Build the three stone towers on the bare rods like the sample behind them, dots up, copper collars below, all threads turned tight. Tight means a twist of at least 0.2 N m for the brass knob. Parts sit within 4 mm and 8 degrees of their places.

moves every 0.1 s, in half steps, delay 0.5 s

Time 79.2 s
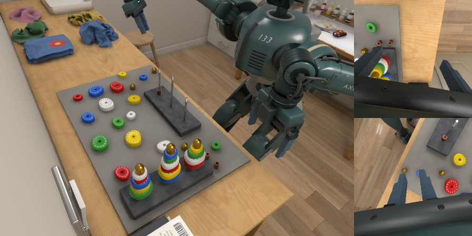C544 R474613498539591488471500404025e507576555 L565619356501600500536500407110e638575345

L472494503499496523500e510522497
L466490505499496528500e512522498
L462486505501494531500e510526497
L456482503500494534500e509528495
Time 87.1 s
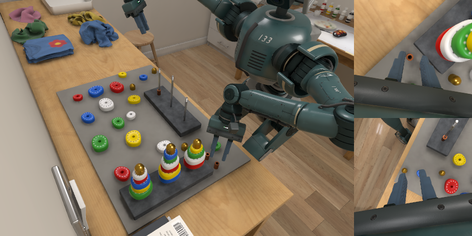C544 R474613498539591488471500404025e507575554 L542660370486591462407501537029e598587338

L504544500e500534491
L502534499
L502522499501500502471
L500510500
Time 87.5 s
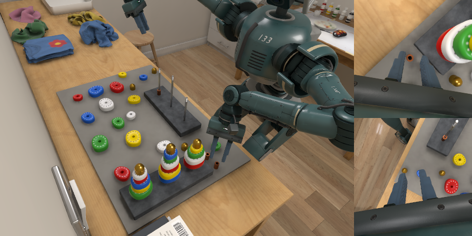C544 R474613498539591488471500404025e507575554 L542662370486591462407501537029e598588338

hold
hold
hold
hold
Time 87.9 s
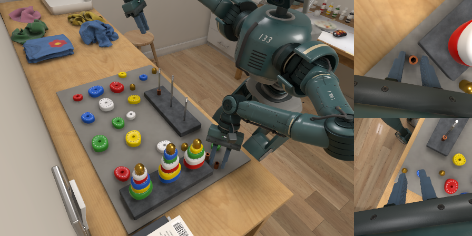C544 R474613498539591488471500404025e507575555 L543670370485591462407500537029e597594337

L500498500
L499484503
L496464509
L485442531500504500500
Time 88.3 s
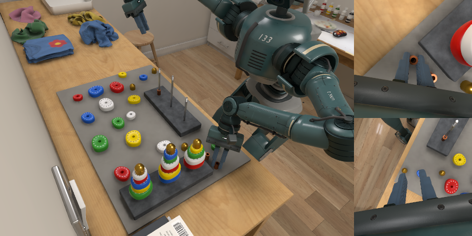C544 R474613498539591488471500404025e507575555 L543671370485591462407500537014e597594337

L472426554499508498500
L461422575499510498500e426446531
L456426587502512499500e417440544
L454432593502514499500
L453436594500514500500
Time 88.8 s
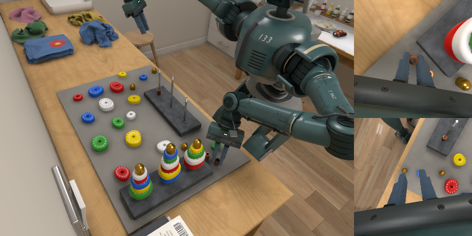C544 R474613498539591488471500404025e507575555 L542666371485591462407500537014e597593337

L450438597500514500500
L450442597501514502500
L450444597503514501500
L451444599502514499500e442464581
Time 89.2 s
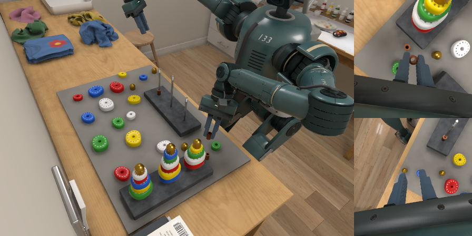C544 R474613498539591488471500404025e507575554 L534650388482591464410500544014e583583344

L449448600500514500500
L449452600501514502500
L453458594501514502500
L459466581500512500500
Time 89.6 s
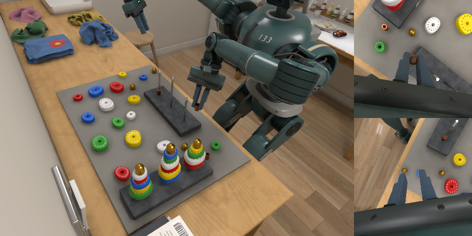C544 R474613498539591488471500404025e507575554 L523637409478591466415500553014e566574357

L472482558500510500500
L482494535501506502500
L491500514
L497502504
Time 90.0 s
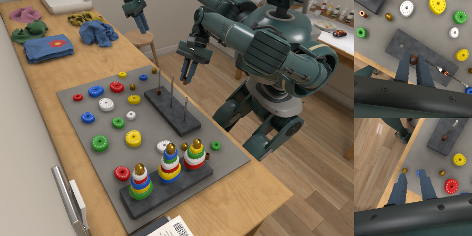C544 R474613498539591488471500404025e507575554 L513626430475592468421500562014e554567376

hold
hold
L495502496
L490504494
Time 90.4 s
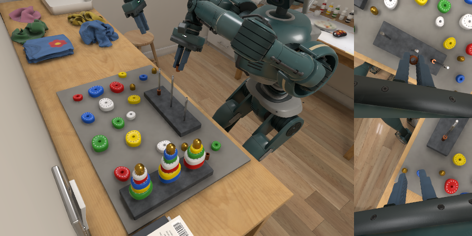C544 R474613498539591488471500404025e507575554 L507622441473591469425500566014e549566387

L485506492
L484508491
L486512491
L490514494
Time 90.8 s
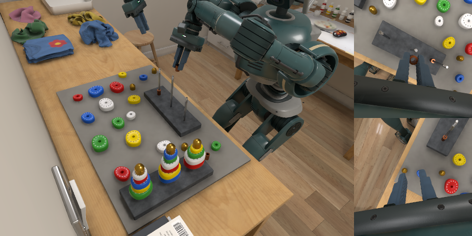C544 R474613498539591488471500404025e507575554 L507622441473591470425500566014e549566388

L495518498
L498520501
L501526502
L500532500
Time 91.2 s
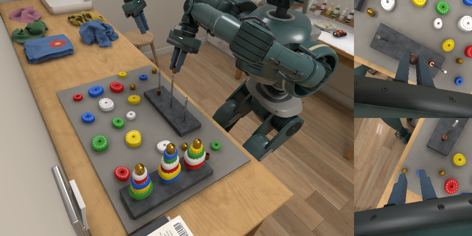C544 R474613498539591488471500404025e507575554 L504624440473591470425500566014e548567387

L500546500
L500562500
L501572502
L501576502
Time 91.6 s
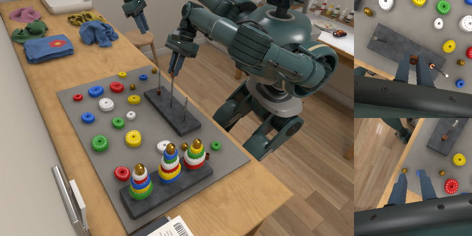C544 R474613498539591488471500404025e507575555 L503628439473591470425500566014e547569387

L500578500
L500578500
L501572502
L501564502
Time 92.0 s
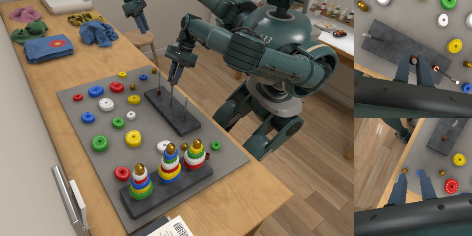C544 R474613498539591488471500404025e507575555 L503639439473591469425500566014e545573387

L501546502e494516506
L501528502500500500510
L500512500
hold
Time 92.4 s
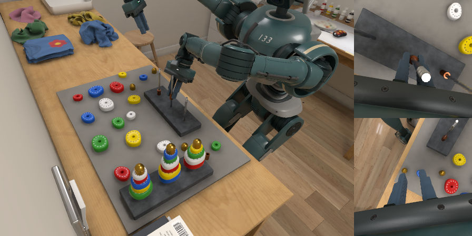C544 R474613498539591488471500404025e507575555 L503656439473591469425500566014e542582388

hold
hold
hold
L500482500
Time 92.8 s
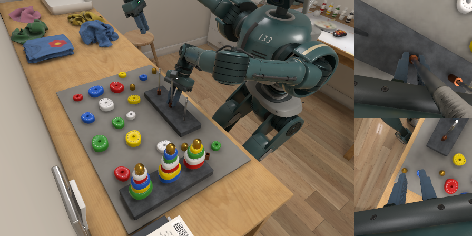C544 R474613498539591488471500404025e507575554 L503665439473591469425500566021e540586390

L500458500
L500426500
L500400500
L499384498
L501378497500500500505
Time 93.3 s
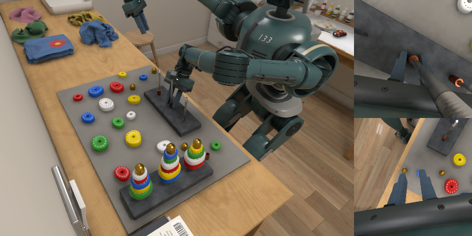C544 R474613498539591488471500404025e507575554 L503665439473591469425500566024e540587390

L503386494
L508402482
L522438456
L537474430
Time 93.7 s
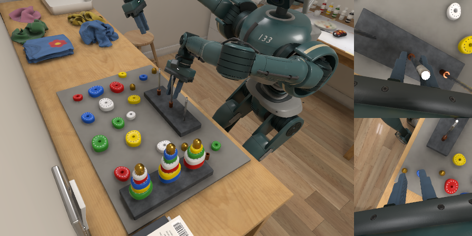C544 R474613498539591488471500404025e507575554 L503650439473591470425500566024e543579388

L549512410
L553536401
L554554398e563524407
L553562401
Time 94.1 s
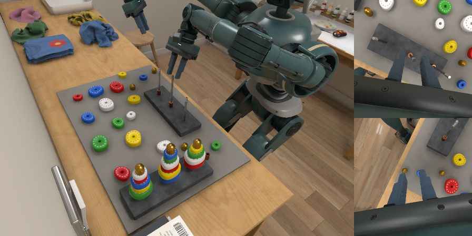C544 R474613499539591488471500404025e507575554 L504626438473591470425500566029e548568385

L551568405
L550572407
L549574410
L548576413e586550440
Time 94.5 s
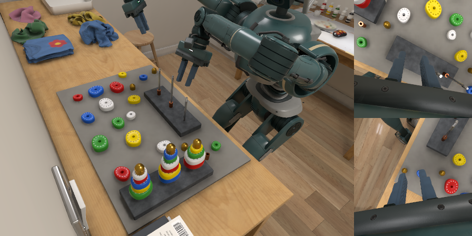C544 R474613498539591488471500404025e507575554 L514626420473591470425500566029e559569368

L544572422e582546454
L536564435498500501500e569542468
L526550455
L514532475
